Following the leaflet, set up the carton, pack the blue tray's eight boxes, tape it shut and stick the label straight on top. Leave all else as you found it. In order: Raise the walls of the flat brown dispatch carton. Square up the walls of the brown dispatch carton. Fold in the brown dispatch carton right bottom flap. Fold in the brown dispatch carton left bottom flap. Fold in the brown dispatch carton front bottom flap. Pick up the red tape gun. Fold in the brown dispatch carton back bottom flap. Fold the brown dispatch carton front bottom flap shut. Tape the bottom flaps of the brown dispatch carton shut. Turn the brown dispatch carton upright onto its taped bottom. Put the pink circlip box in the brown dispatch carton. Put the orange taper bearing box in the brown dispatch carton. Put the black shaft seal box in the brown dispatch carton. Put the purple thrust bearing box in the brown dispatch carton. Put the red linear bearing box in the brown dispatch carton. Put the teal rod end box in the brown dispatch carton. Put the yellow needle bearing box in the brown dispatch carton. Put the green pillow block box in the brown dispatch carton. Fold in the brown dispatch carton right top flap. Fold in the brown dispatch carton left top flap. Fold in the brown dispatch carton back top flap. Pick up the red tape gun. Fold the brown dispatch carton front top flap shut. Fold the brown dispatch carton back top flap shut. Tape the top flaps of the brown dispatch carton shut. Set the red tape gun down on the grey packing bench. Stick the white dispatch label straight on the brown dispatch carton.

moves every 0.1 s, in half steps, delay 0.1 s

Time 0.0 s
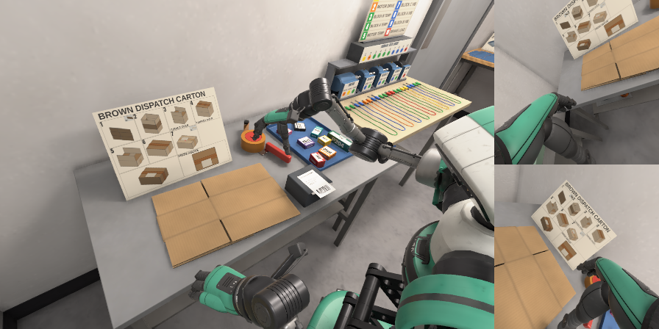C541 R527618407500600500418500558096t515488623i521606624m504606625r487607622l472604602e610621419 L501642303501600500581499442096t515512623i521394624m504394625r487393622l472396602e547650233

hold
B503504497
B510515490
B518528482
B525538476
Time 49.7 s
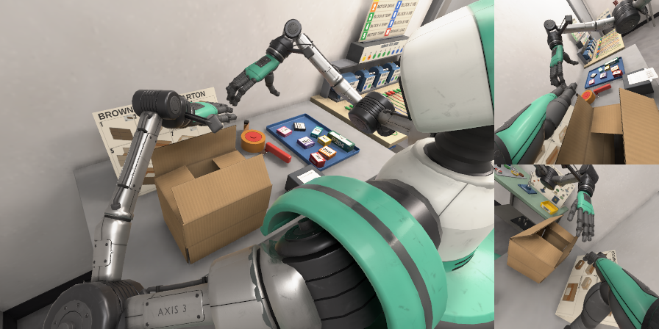C541 R514595431496600497417495444096t515463606i521630607m504631608r488631605l469625583e597589414 L484599382510597521460523411029t555396574i527357597m505347602r482355597l460379588e460596278

Rt500504504i501495505m500497502r500495503l500500501
Rt501511510i502491509m501491508r499466511l501488512
Rt501517514i503484513m502486512r500424494l506446521
Rt498519512i502481512m502484512r502421465l509421496
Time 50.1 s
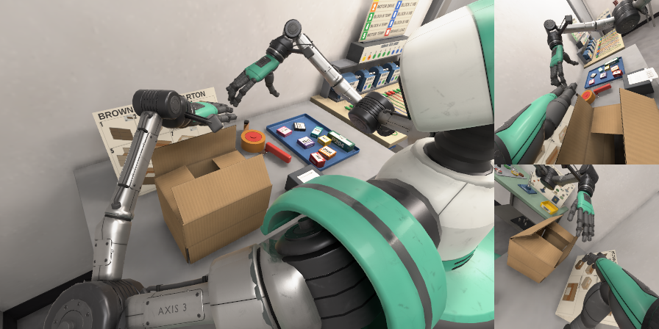C541 R514595431496600497417495444096t515468610i522625612m504627611r487619610l470622587e597589414 L484599382510597521460523411029t555396574i527357597m505347602r482355597l460379588e460596278

Rt500514507i501485508m501484509r504451455l507433463
Rt500508503r502485471l505470457
Rr501498490l501495476
hold
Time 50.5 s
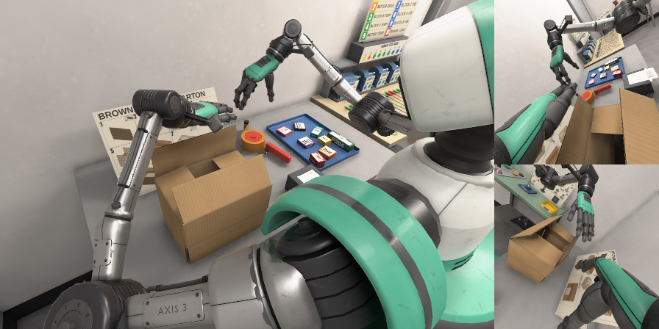C541 R514595431496600497417495444096t515487623i524607624m506608624r490541572l479539568e597589414 L484599382510597521460523411029t555396574i527357597m505347602r482355597l460379588e460596278

Rr500500498
R511516507507500505500t500510501i500492501m500494500r500500496
R533552525521498514500t500516501i500486501m500488500l500500499
R552582540532498521500t500516501i500486501m500487501r500500498
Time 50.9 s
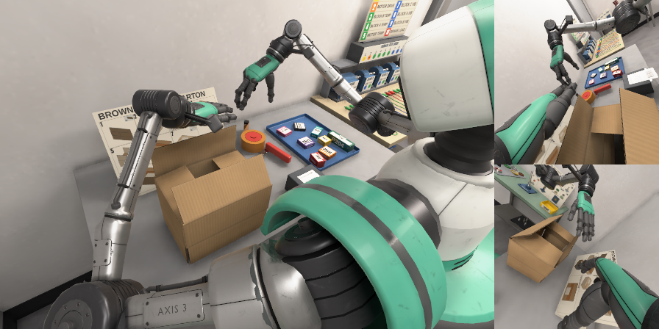C541 R514596431494600499417495444096t515490623i524604625m506605625r490540568l479539560e599590414 L484599382510597521460523411029t555396574i527357597m505347602r482355597l460379588e460596278

R559592545537498524500t500514500i500488500m500487500
R559594545537496524500t500507500i500489500m500488500
R557594544537496524500t500506500i500496500m500490500
R555594544537496524500i500496500m500495500
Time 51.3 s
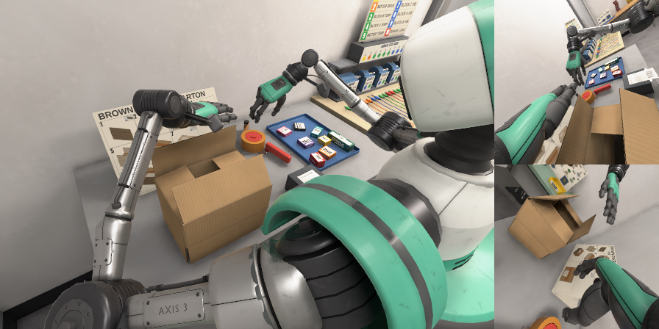C541 R525614441478595523419496441062t515509624i524585625m506588625r490540566l478539559e619604411 L485599382510597521460523411029t555396574i527357597m505347602r482355597l460379588e460596278

R555594544537498524500t500504500i500498500m500499500
R556596545537498524500t500512499i500494499m500497499r500500498l501500498
R556596545537496524500t500499500i500499500m500499500r500499500l501500500
R551586542535496521500i500501500r500500501
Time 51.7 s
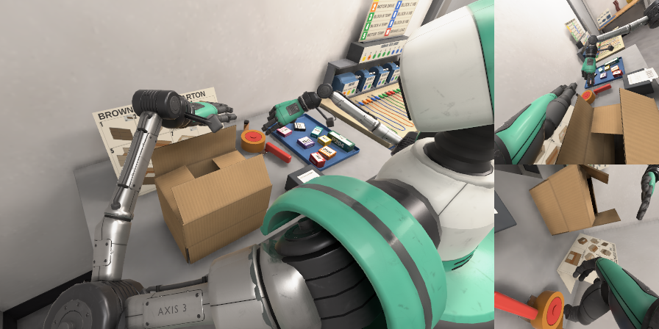C541 R536634451462580546421497439051t515515624i524581625m506582625r490540566l479539559e638613401 L484599382510597521460523411029t555396574i527357597m505347602r482355597l460379588e460596278

R538564532527498515500r500500501l500500501
R522538521516500508500t500498500
R509518508
R501504502501500502500
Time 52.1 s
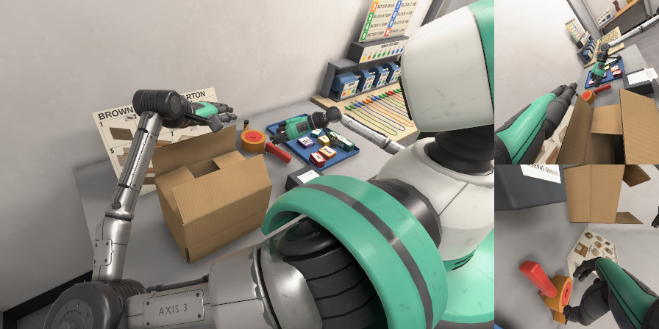C541 R544647459453565559422500438055t515512624i524582625m506582625r490540566l479539559e646618393 L485599382510597521460523411029t555396574i527357597m505347602r482355597l460379588e460596278

hold
hold
R499526498
R499552498500502500500
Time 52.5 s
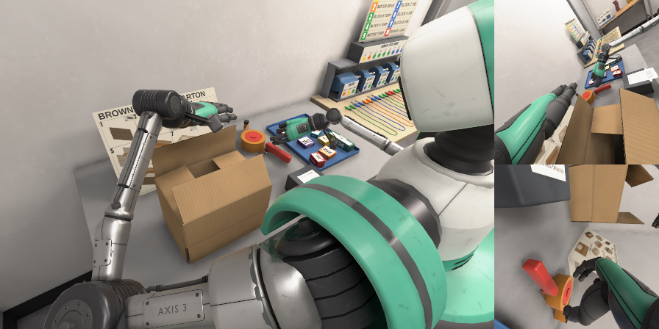C541 R544648459452564560422500438055t515512624i524582625m506582625r490540566l479539559e646618392 L484599382510597521460523411029t555396574i527357597m505347602r482355597l460379588e460596278

R499566498
R500564500
R500562500
R500556500
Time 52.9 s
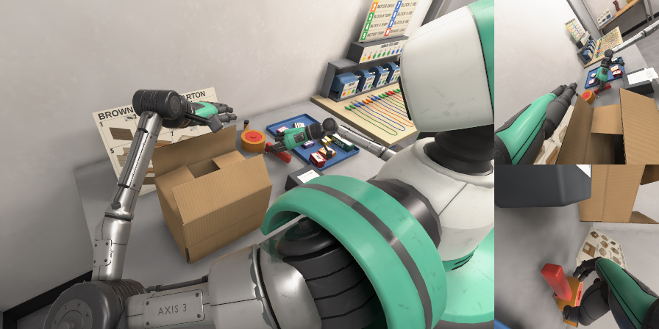C541 R544660459453564560421500438055t515512624i524582625m506582625r490540566l479539559e644622390 L484599382510597521460523411029t555396574i527357597m505347602r482355597l460379588e460596278

R500534500
hold
hold
hold
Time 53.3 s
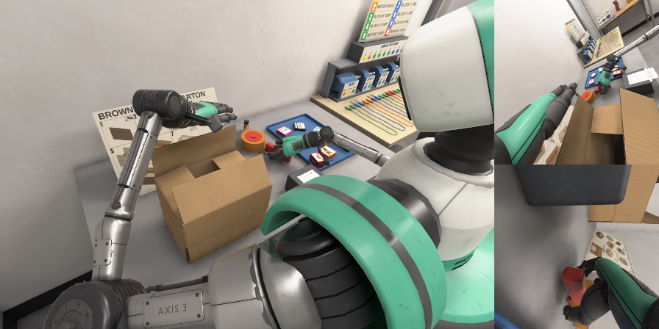C541 R544668459453564560421500438055t515512624i524582625m506582625r490540566l479539559e641624388 L484599382510597521460523411029t555396574i527357597m505347602r482355597l460379588e460596278

hold
hold
R498500501
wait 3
R501500502
R501504502
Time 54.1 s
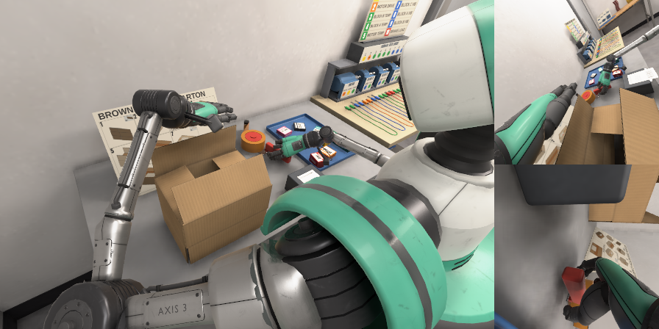C541 R543668459453564560421500438055t515512624i524582625m506582625r490540566l479539559e641624388 L484599382510597521460523411029t555396574i527357597m505347602r482355597l460379588e460596278

R500508500
R500510500
R500512500
R500510500
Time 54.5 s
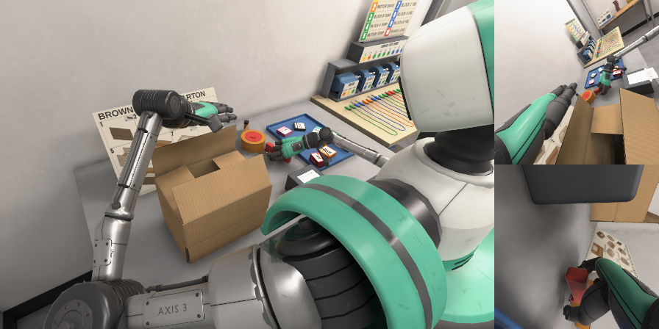C541 R543669460453564560421500438055t515512624i523582625m506582625r490540566l479539559e641625388 L484599382510597521460523411029t555396574i527357597m505347602r482355597l460379588e460596278

R500498500
hold
hold
hold
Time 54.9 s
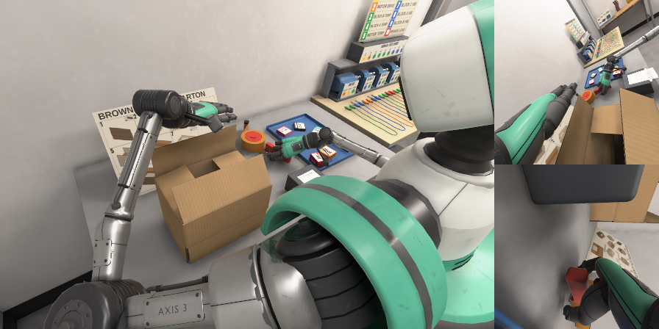C541 R543669460453564560421499438055t515512624i523582625m506582625r490540566l479539559e641625388 L484599382510597521460523411029t555396574i527357597m505347602r482355597l460379588e460596278

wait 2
R503486498
R503476495502500499500t500503500i500497500m500497500
R502480496t500506500i500495500m500495500
Ri500495500
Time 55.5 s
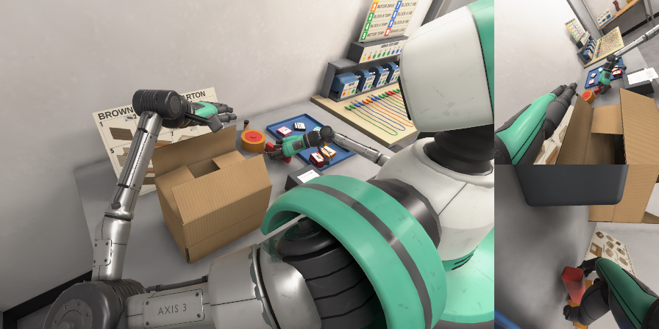C541 R544667459453564560421500438054t515512624i524581625m506581625r490540566l479539559e642624388 L484599382510597521460523411029t555396574i527357597m505347602r482355597l460379588e460596278

R500498500t500504500i500495500m500495500
Rt500504500i500495500m500495500
Ri500495500m500495500
Rt500504500i500495500m500495500
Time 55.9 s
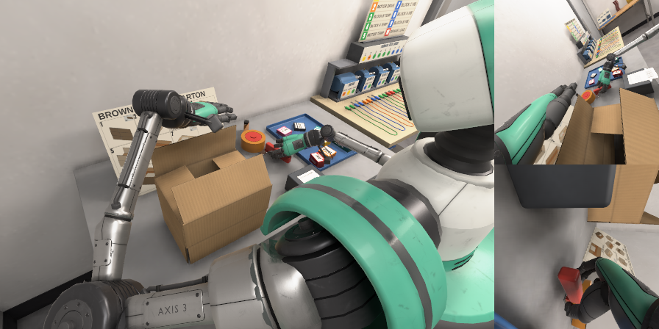C541 R544666459453564561421501438041t515518624i524574625m506575625r490540566l479539559e642624388 L484599382510597521460523411029t555396574i527357597m505347602r482355597l460379588e460596278

Rt500504500i500495500m500495500
Rt500504500i500495500m500495500
Rt500504500i500495500m500495500
Rt500504500i500495500m500495500
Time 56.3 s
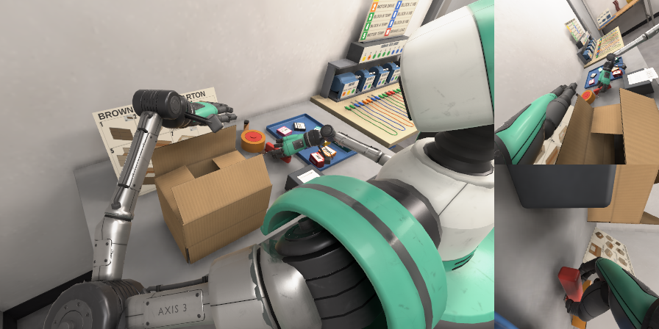C541 R544666459453564561421500438030t515523624i524568625m506568625r490540566l479539559e643624388 L484599382510597521460523411029t555396574i527357597m505347602r482355597l460379588e460596278

Rt500504500i500495500m500495500
Rt500504500i500495500m500501500
Rt500504500i500495500
Rt500501500i500499500m500499500
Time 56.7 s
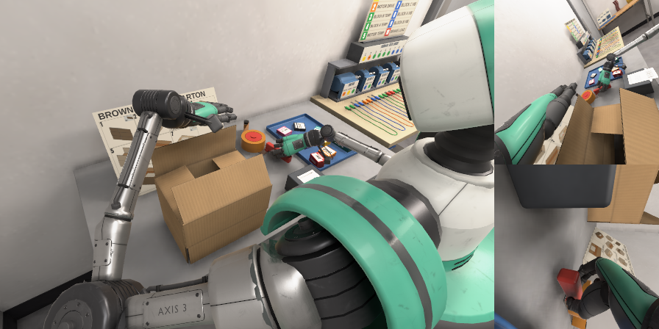C541 R544666459453564561421500438021t515527624i524562626m506564625r490540566l479539559e642624388 L484599382510597521460523411029t555396574i527357597m505347602r482355597l460379588e460596278

Rt500509497i499496498m500493498r500500498l500500499
Rt501517495i498492497m500489497r500500497l500500497
Rt502522493i498489496m500489496r500500497l501500497
Rr500500497
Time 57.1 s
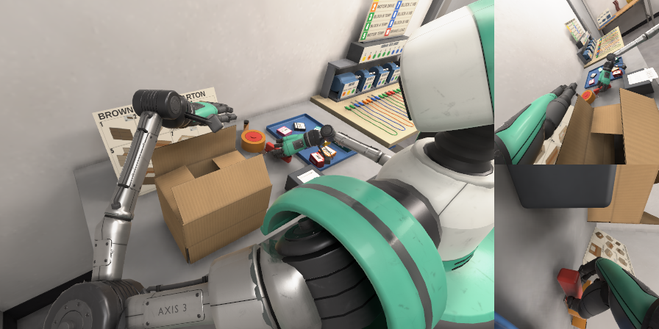C541 R544666459453564561421500438018t515529624i523561625m506563625r490540565l479539558e642624388 L484599382510597521460523411029t555396574i527357597m505347602r482355597l460379588e460596278

R500494500t502522493i499488496m499489496r500500497l501501497
R497468505r500500497
R492436509r500500497l500500498
R487420516500502500500r500500497l500500498
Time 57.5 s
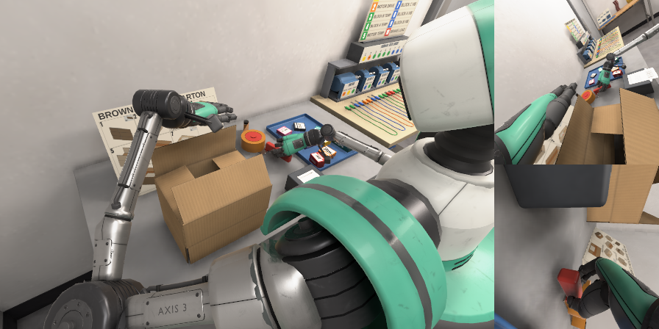C541 R544664459453564560421500438017t515530624i524560625m506563625r490540561l479540554e643623389 L484599382510597521460523411029t555396574i527357597m505347602r482355597l460379588e460596278

R485420520t505521493i497490497m499487494
R481422525
R478424527t506521493r499501498l500501499
R475428530
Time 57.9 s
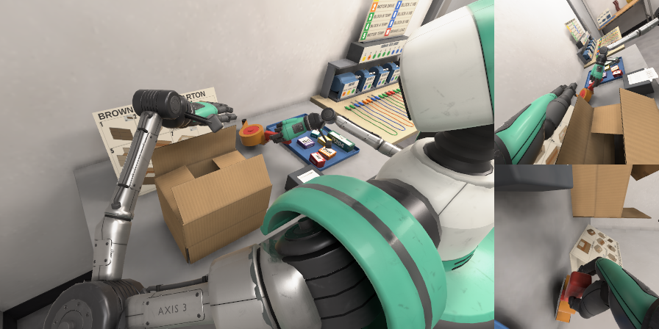C541 R541648463454565561421501439017t513530624i523560625m506564626r491540558l479540553e641619395 L484599382510597521460523411029t555396574i527357597m505347602r482355597l460379588e460596278

R475430533
R483432524496502498500t507521493r500502499l500501499
R493434508488502491500
R509434488479500486500
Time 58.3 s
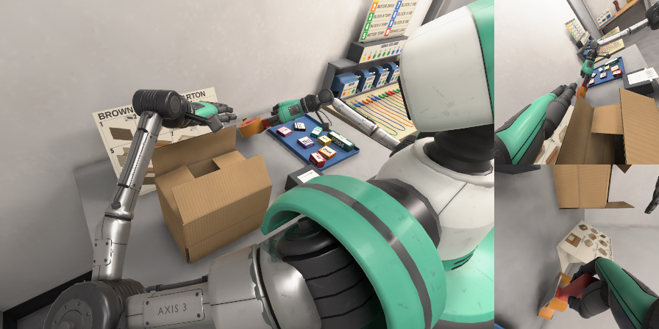C541 R536634469454566560421501439017t514530624i523560625m506563626r490541557l478541551e635614402 L484599382510597521460523411029t555396574i527357597m505347602r482355597l460379588e460596278

R520436474474500483500
R525442467471500479500
R524446469471500477500t502521493i499488495
R522452473470500478500
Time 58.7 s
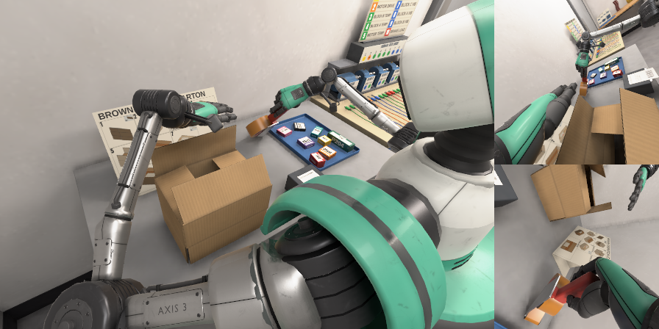C541 R539622465464581547421500439017t517530624i523561626m505562626r490542556l478541551e633606408 L484599382510597521460523411029t555396574i527357597m505347602r482355597l460379588e460596278

R522456473470502478500
R519460472471502479500
R519466475474500480500
R512478483483500488500t500521493i497488496
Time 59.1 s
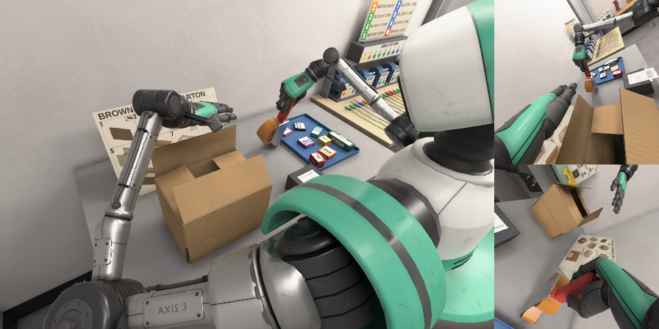C541 R544613459478593528421500439017t518530624i525561625m505562626r490542556l478542551e629599412 L484599382510597521460523411029t555396574i527357597m505347602r482355597l460379588e460596278

R505490493493500495500
R502496499
hold
R500494500499500498500t500525490i498485494m500487493
